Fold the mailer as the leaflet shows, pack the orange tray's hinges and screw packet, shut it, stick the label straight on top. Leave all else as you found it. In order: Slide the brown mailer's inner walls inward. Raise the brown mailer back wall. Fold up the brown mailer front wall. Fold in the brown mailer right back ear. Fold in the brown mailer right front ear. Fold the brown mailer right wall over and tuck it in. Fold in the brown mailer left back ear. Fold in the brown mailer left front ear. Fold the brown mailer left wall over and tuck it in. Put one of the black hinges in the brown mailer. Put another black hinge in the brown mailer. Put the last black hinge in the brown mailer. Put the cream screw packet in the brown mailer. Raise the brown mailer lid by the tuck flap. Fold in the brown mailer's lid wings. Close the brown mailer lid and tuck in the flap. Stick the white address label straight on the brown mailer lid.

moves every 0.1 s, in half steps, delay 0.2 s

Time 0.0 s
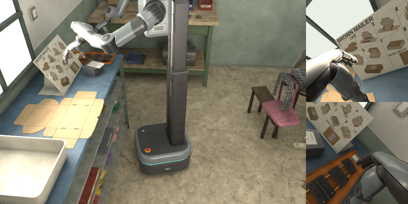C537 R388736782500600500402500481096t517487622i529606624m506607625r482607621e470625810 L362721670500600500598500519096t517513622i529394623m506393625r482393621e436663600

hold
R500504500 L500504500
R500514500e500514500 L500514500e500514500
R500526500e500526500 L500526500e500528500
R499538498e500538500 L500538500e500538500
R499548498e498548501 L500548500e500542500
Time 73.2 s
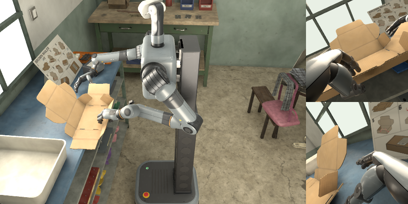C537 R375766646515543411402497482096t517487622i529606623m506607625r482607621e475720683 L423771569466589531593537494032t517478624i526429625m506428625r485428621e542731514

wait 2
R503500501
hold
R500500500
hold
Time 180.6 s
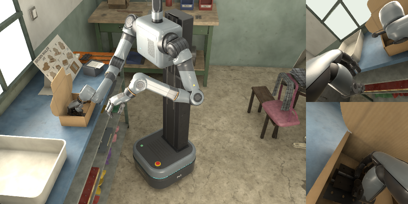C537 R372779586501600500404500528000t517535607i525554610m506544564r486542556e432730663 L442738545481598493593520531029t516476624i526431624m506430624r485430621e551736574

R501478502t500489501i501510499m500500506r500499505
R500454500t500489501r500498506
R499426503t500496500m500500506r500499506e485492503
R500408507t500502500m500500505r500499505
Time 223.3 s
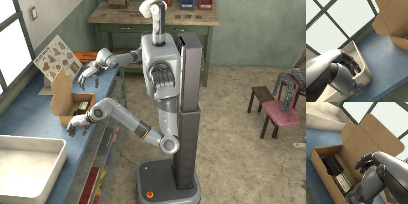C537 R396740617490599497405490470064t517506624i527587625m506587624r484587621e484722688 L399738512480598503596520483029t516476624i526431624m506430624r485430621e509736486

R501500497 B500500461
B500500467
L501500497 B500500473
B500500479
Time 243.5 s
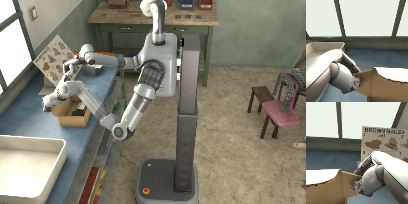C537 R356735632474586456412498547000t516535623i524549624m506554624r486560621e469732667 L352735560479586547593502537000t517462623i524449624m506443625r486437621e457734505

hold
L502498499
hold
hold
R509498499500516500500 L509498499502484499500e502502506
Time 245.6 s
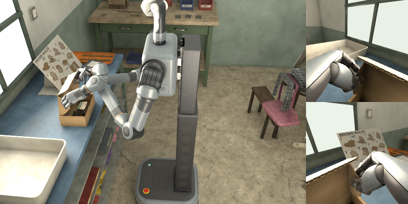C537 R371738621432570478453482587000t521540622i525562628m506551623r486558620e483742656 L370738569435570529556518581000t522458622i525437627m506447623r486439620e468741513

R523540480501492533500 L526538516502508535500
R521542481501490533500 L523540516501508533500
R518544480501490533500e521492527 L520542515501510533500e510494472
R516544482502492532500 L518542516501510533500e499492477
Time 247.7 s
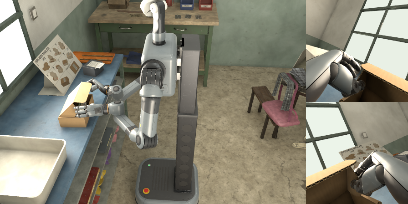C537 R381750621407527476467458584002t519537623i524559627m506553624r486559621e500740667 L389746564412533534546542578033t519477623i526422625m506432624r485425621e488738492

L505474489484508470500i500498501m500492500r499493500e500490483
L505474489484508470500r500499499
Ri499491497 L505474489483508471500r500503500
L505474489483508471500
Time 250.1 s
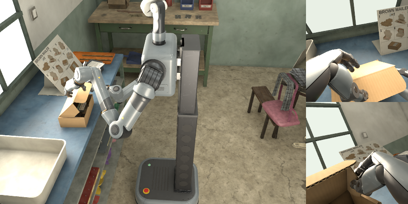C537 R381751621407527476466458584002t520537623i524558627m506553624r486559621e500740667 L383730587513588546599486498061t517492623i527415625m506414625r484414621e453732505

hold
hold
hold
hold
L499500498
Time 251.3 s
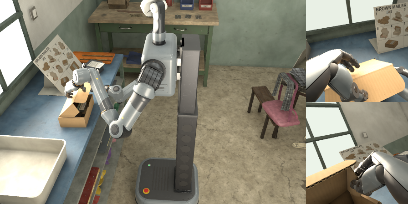C537 R381751621407527476466458584002t520537623i524558627m506553624r486559621e500740667 L382733589516587547599484495061t517492623i527415625m506414625r484414621e453732506

R499504503t500499500i500501500m500501500r500501500 L512514492500498522500
R499504506t500498500i500502500m500502500r500502500 L510512493501498519500
R503502508t500498500i500504500m500503500r500503500 L505510497501498512500
R511498512t499497499m500504500r500504500
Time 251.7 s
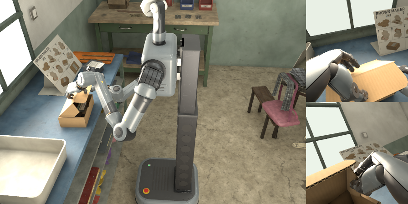C537 R381751621407527476466458584005t520535623i525560627m506553624r486560621e500740668 L384736587503588547600498497061t518492623i527415625m506414625r484414621e460734502

R535490520t498491499i501509498m500511500r499508500 Lt499500500
R556484530501500497500t497490499i501507498m500511500r499506500
R545484537503496486500t496492499i500504498r500503500 Lr500501500
R520486540503492476500t496496500 Lt499499501
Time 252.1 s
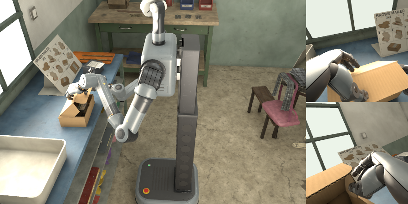C537 R386750624407528476465458584020t520526623i525565626m506561624r486566621e504739670 L384736587501588547600500497062t518493623i527415625m506414625r484414621e461735502

R503490537503488469500t497499501i500499500
R495492535504488466500t500503501i500499500e510470539
R492492534504488466500t501506500e496468544
R490492536505488465500t501506500i500499500e488464547 Lt500498500i500502500m500501500
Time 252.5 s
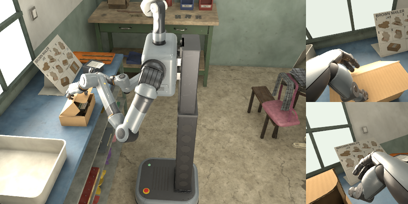C537 R391748633416546470452464580030t516520623i525567625m506566624r486567621e513733678 L384736587502588547600500497062t517493624i527415625m506414625r484414621e461735502

R489494534505488465500e478458549 Lt500494500i500504500m500502500
R485496532504488466500e464454551
R468498524499488467500e448458545
R452502515495488465500e429462534 Lt500495499
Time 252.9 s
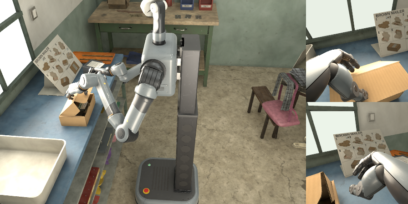C537 R389747641437569464435478573023t517527624i525566625m506566624r486567621e508722692 L384736587502588547600500497057t517490624i527418625m506416625r484414621e461735502

R438506508494490466500e415466524
R428508505491490465500 Lt500499500i500499500
R426508504491490465500 Lt500501500i500498500m500499500
R426508502489490466500 Lt500502500
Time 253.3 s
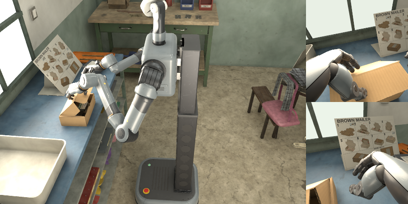C537 R377748643459580456426500567023t517527624i525566625m506566624r486567621e491715697 L384736587501588547600500497053t517487624i527418625m506416625r484414621e461735502

R426508502489490466500 Lt500503500i500498500
R427506499489488466500
R436506488487486470500
R448506473483486478500
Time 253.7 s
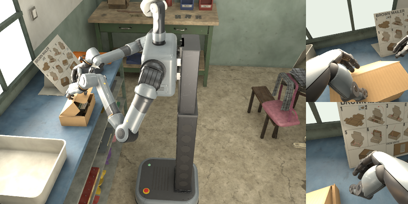C537 R363750643482583448424522561023t517527624i525566625m506566624r486567621e475711695 L384736587501588547600500497056t517489624i527416625m506415625r484414621e461735502

R464508457478484486500 Lt499501500
R476508444474480491500 Lm500499500
R479508437473480492500 Li500499500
R478508435471480493500 Lt500501500
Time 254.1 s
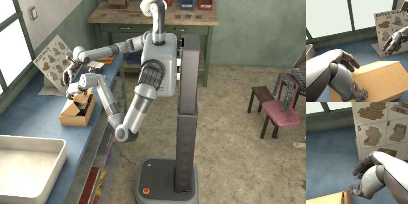C537 R353751635502575434422542546023t517527624i525566625m506566624r486567621e459708687 L384736587502588547600500497058t517490624i527416625m506415625r484414621e461735502

R478508435471480493500
R478508435470482491500
R478510435470482491500
R481510433474482494500
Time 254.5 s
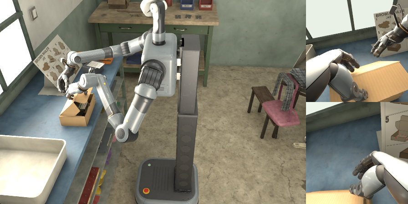C537 R349753620518558421419555522023t517527624i525566625m506566624r486567621e451710678 L384736587501588547600500497059t517491624i527415625m506415625r484414621e461735502

R490516425481486496500
R499522416486490497500
R509528410
R513528412e496512466
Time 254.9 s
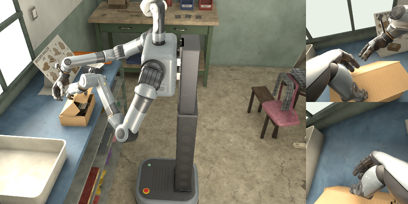C537 R346755604530542414421561501023t517527624i525566625m506566624r486567621e441710663 L384736587502588547600500497060t517491624i527415625m506415625r484414621e461735502

R511520444
R502506482
hold
hold
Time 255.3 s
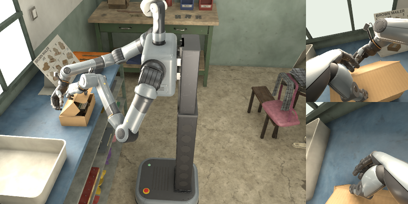C537 R348760589532541414421561500023t517527624i525566625m506566624r486567621e439712655 L384736587501588547600500497060t517491624i527415625m506415625r484414621e461735502

R509500506500502500500 L508508504500502514500
R517500510 L511516509502504528500
R521498513500502500500 L506522508502504532500
R520498511499504498500 L497524507504502531500
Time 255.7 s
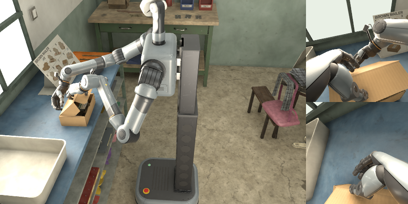C537 R349760590531541414421561500023t517527624i525566625m506566624r486567621e440712656 L385737588496588547600507496060t517492624i527415625m506415625r484414621e463735501

L488526503504502524500
R501502502500500500500 L481528501503502515500
R500502500 L477528501t500497500i500505500m500505500
L478530503t499500500i500499500m500499500
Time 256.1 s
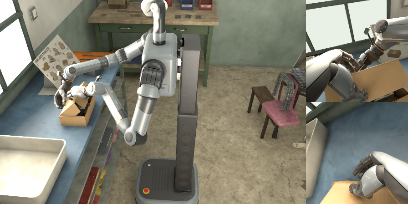C537 R352760591529540413421561502022t518528624i525566625m506566624r486567621e444715661 L383742589480584550596526494061t517492624i527415625m506415625r484414621e472738499

L489530502502498506500i500499500m500499500
R500502500t498499500 L502530499504500517500
L513532498504500524500t498498500e554514502
L518534498504500524500t498497500e564516509
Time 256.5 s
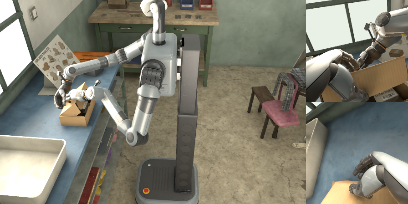C537 R352760591529540413421561502022t518527624i525566625m506566624r486567621e444715661 L380748589476583551595531495063t518495624i527415625m506415625r484414621e474739500

L521534498505502521500t498496500
L521532498504502517500
Rt501500500 L513522498t499495500
L504510499501500502500r501506500
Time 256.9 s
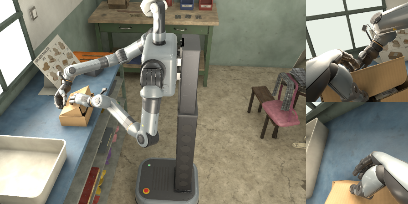C537 R352760591529540413421561502023t516527624i525566625m506566624r486567621e444715661 L384753589463576554588546495063t517495624i527415625m506414625r484410621e487742502

Lt499495500r501508500
Lm500502500r501510500
L500506500501498497500r501511499
L496504501497498485500r501512499
R497498502 L493502500495498472500r501512499
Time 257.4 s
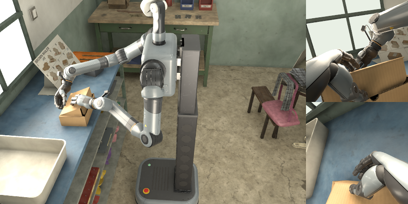C537 R352760591529540413421561502023t517527624i525566625m506566624r486567621e444715661 L385755589462575554587549495062t517493624i527415625m506413625r483409621e491743503

R475492517 L494502499494498466500t500495500r501512500
R459482535 L497506499493498464500
R470468559 L509512499494498470500t501494500r501512500
R491458576501500502500 L521518498496498476500t501493500m500499500
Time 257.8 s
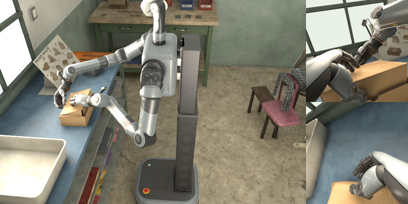C537 R349759594529540413421561502023t517527624i525566625m506566624r486567621e441712659 L385754589476583551595531494062t515494623i527415625m506415625r484412620e479740499

R507456575501500509500 L529520500t501493500r501511500e505500494
R517464564500500517500 L530518501t501499500e517500493
R518472551501500526500 L519514499t500503500r500503500
R516478542502498532500 L506504498t500504500r500501500
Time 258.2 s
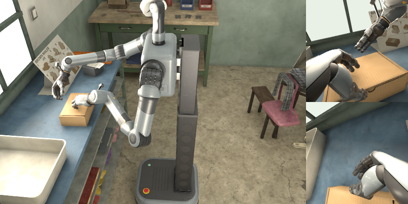C537 R347751607528542414419559502023t517527624i525566625m506566624r486567621e443710666 L388758589487587548598518494057t516488623i527415625m506414625r484420620e478739498

R517482539501498533500e550514548 L501484497r500501500
R517482539501500533500 L499460496t500502500r500500501
R520480540501500533500 L499442496502500499500r500495500
R521478539501500533500 L501444494r499494500
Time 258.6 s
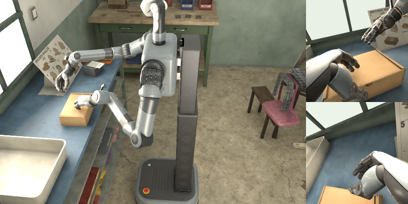C537 R350746618518548414408539502023t517527624i525566625m506566624r486567621e454713678 L391757588487587548598518494060t516491623i527415625m506414625r485421621e480739497

R521480539501500533500 L501466497
R519482538501500533500
R517482539501500533500
R517482539501498533500 L500500500
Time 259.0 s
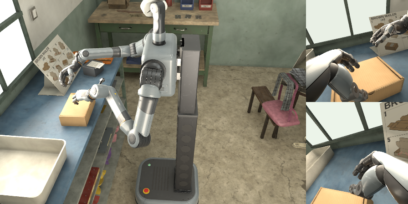C537 R354742627505553415401514503023t517527624i525566625m506566624r486567621e465716685 L391747587488587548598517494061t516492623i527415625m506414625r484415621e476738496

R520482540501498533500
R517484536500500532500
R510490522499500520500
hold
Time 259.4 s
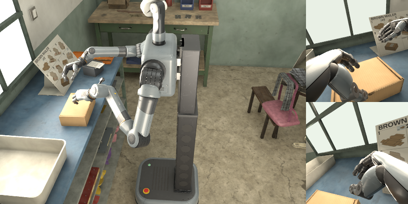C537 R358738636491553416401488503023t517527624i525566625m506566624r486567621e475719688 L391747587488587549598517494061t516492623i527415625m506414625r484415621e476738496

hold
hold
hold
hold
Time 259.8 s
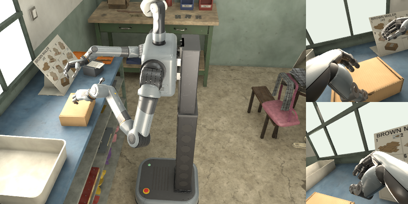C537 R359736639486552416402479503023t517527624i525566625m506566624r486567621e478721688 L391747587488587548598517494061t516492623i527415625m506414625r484415621e476738496

hold
hold
R500500500
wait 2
Rt500499500i500502500m500499500
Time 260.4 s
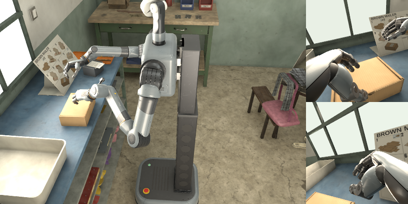C537 R359736638487552416402479503023t517527624i525566625m506566624r486567621e478721688 L391747587488587548598517494061t516492623i527415625m506414625r484415621e476738496

Rt500491502i501511502m500493496r500495498
Rt499477502i502525502m500482479r501480485
Rt500468500i503530500m500480464r502474467
Rt501471497i503527497m500488461r501480456
Rt501481496m500495473r500493463
Rm500499488
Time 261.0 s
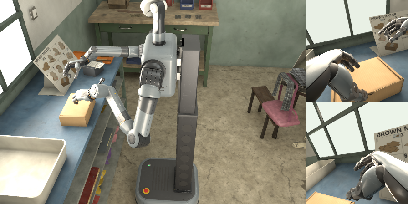C537 R359736638487552416402479503053t516501625i528594627m506546595r487543596e478721688 L391747587488587548598517494061t516492623i527415625m506414625r484415621e476738496

Rm500499495r500501492
hold
Rt500499500
hold
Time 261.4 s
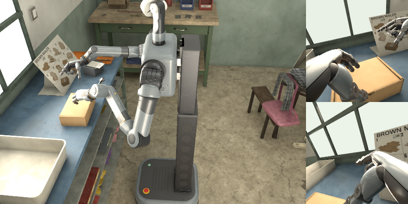C537 R359736639487552416402479503070t517488622i529605624m506544576r487540568e478721688 L391747587488587548598517494061t516492623i527415625m506414625r484415621e476738496

R501500502501502504500
R502500503500504510500e513504501
R506500505495510518500
R510498515495516525500e539516497
R514498527495524532500e552518498
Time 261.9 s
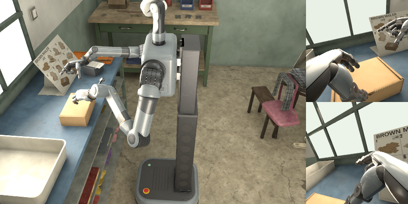C537 R359736639482551416404474505071t517487622i529605624m506544575r487540567e481723688 L391747587488587548598517494061t516492623i527415625m506414625r484415621e476738496

R516498542496534537500e563522493
R524502556499542537500e573524489
R533504574504552534500e582520485 L500498500
R544508593509562530500e589518481
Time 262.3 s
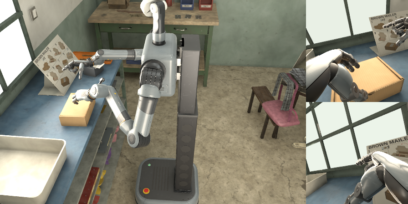C537 R361736647453540422416451526071t517487622i529605624m506544575r487540567e495727687 L391747587488587549598517494061t516492623i527415625m506414625r484415621e476738496

R559512608513570523500e592514476
R574518616515572514500e592508476
R585524621517574503500e589500474
R595528619519572497500e584496474
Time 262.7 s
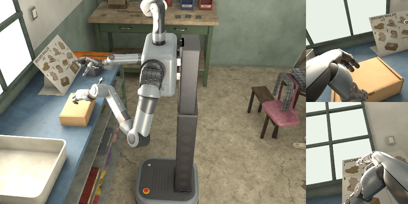C537 R371737670415532458448434554071t517487622i529605624m506544575r487540567e515729683 L391747587488587549598517494061t516492623i527415625m506414625r484415621e476738496

R600530608518568488500e575490476
R599528592516560484500e565488478
R589524575513550484500e553486481
R574518556509538484500
